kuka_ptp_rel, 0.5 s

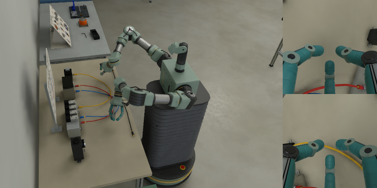R joints 123 52 -131 120 -148 109 90, 495 -414 97, 31 -55 -78, -39 67 -63, 24, tips 0 -20 147, 18 10 147, -17 10 147. L joints 110 8 -113 102 -139 129 106, 505 118 96, 29 58 -76, 34 68 65, 24, tips 0 20 147, 18 -10 147, -17 -10 147. Torso joints 300. Base. Camera 725 1286 1400, -24 -70 -67, -96 27 6

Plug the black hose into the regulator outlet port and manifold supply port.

R: PTP_REL {A1 0.78, A2 3.75, A3 -3.99, A4 3.54, A5 -1.16, A6 10.75, A7 11.18}
R: GRIP(24.0)
L: PTP_REL {A1 -3.51, A2 2.24, A3 1.99, A4 3.88, A5 4.54, A6 8.57, A7 15.80}
L: GRIP(24.0)
